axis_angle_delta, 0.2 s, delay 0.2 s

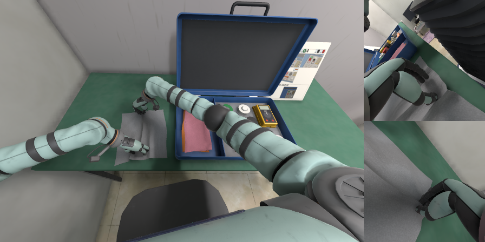R 564 100 791, 1 1 -100, 17 98 1, 0, tips 13 34 103, 17 47 104, 4 47 104. L 344 119 798, 0 0 -100, 21 98 0, 34, tips 13 -16 104, 18 -62 105, 4 -63 105. Base. Head -12 49. Camera 148 -14 1324, 52 -13 -85, -20 -98 3

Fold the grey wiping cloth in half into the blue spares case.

right position: 0.0 -0.1 -0.5; rotation: -0.94 0.33 -0.09 0.2; gripper: 0.0; thumb: 0.1 1.1 -0.4; index: 0.0 -0.7 -0.3; middle: 0.0 -0.2 -0.1
left position: 0.2 -0.1 -0.1; rotation: -0.18 0.93 0.33 0.1; gripper: 3.4; thumb: 0.0 0.0 0.0; index: 0.0 -0.1 0.0; middle: 0.0 -0.1 0.0
base: 0.0 0.0 0.0
